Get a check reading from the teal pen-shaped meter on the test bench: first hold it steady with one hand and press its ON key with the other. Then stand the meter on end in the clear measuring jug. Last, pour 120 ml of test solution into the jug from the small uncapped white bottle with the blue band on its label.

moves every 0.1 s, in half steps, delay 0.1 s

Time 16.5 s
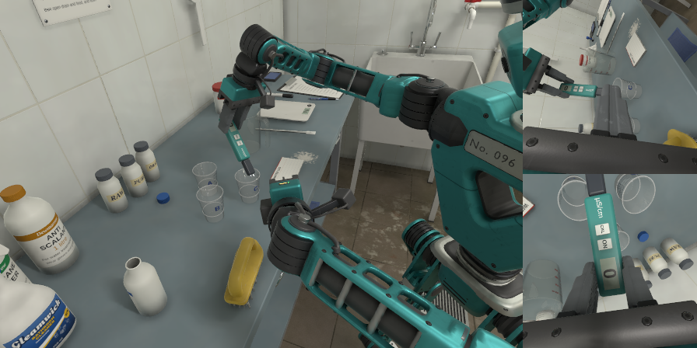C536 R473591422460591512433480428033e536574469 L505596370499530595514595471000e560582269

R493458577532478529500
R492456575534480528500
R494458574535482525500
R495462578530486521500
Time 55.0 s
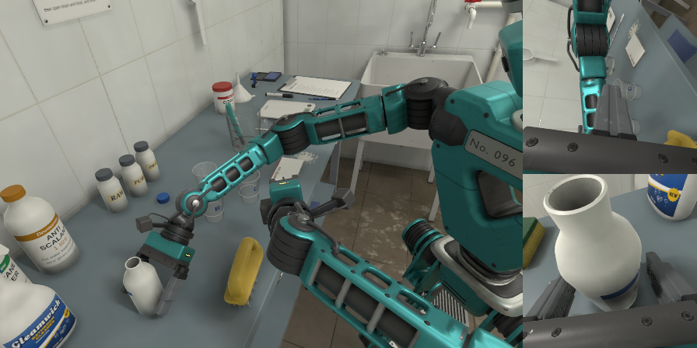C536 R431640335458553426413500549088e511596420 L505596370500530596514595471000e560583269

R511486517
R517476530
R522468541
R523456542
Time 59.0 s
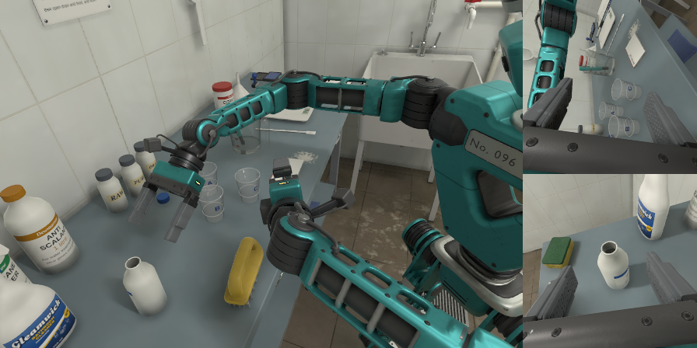C536 R440606351458553426413500549088e515577443 L505596370500530596514595471091e560583269

hold
hold
hold
hold
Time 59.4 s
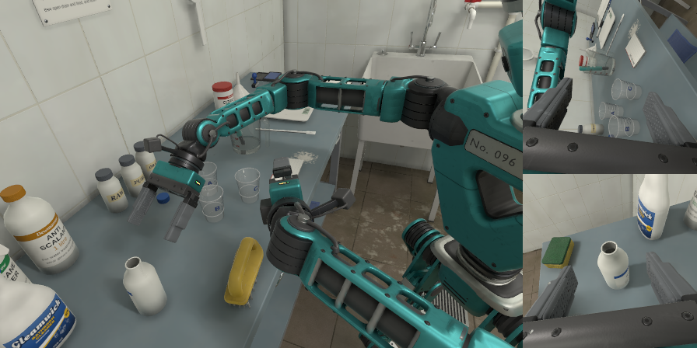C536 R440606351458553426413500549088e515577443 L505596370500530596514595471091e560583269

done
